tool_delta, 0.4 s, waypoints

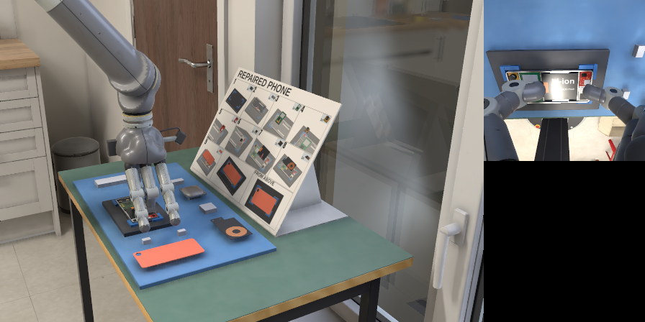R -209 510 1054, 0 100 -2, 43 -2 -90, 48, tips 0 -37 159, 30 125 157, 0 35 161, -30 120 161. Base. Camera 553, 0 36 93, 100 0 0

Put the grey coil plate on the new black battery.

R555548491499499556501t500500500i500499501m500500500r500504496 B500500500
